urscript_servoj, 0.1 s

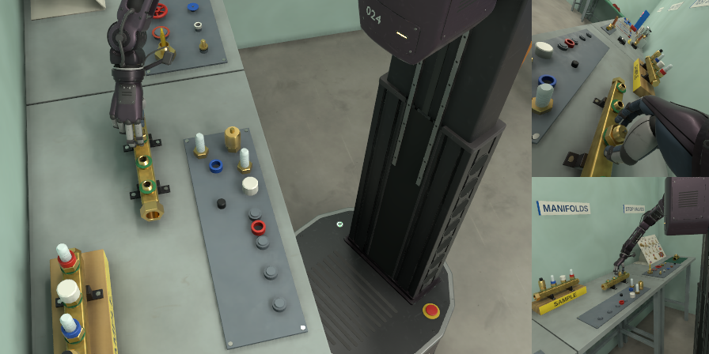R joints 63 66 -115 75 -22 23 83, 425 -351 83, 0 -1 -100, 66 75 -1, 37, tips 13 14 104, 20 64 105, 5 64 105, -8 34 56, -18 33 50. Torso joints 850. Base. Camera 786 499 1123, -38 -46 -80, -77 63 0
servoj([1.1053, 1.1465, -2.0003, 1.3087, -0.3782, 0.3953, 1.4439])
rq_move(137)
set_thumb([0.013, 0.014, 0.104])
set_index([0.020, 0.064, 0.105])
set_middle([0.005, 0.064, 0.105])
set_ring([-0.008, 0.034, 0.056])
set_little([-0.018, 0.033, 0.050])
set_torso([0.850])
set_base([0.000, 0.000, 0.0000])

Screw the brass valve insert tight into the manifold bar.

servoj([1.0761, 1.0114, -1.9258, 1.0081, -0.4730, 0.8685, 1.1281])
set_ring([-0.008, 0.034, 0.055])
